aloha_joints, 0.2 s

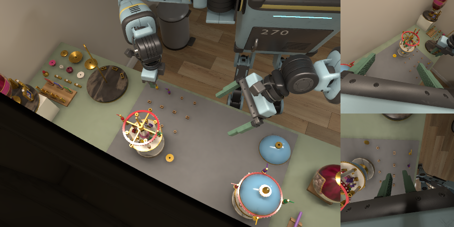R joints 115 101 -93 130 88 -96 123, 290 -474 192, 0 -8 -100, -100 6 0, 28. L joints 123 4 -87 88 -91 46 -160, 477 -208 367, 26 -72 -64, -94 -34 0, 110. Torso joints 467. Base. Camera 791 -258 1051, -39 -14 -91, -14 99 -9
[2.147, 0.068, -1.523, 1.530, -1.594, 0.799, -2.793, 1.00, 2.002, 1.758, -1.617, 2.275, 1.529, -1.668, 2.141, 0.25, 0.467, 0.000, 0.000, 0.000]

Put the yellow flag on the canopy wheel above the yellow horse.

[2.147, 0.068, -1.524, 1.530, -1.595, 0.799, -2.793, 1.00, 1.982, 1.880, -1.784, 2.300, 1.439, -1.506, 2.065, 0.25, 0.467, 0.000, 0.000, 0.000]
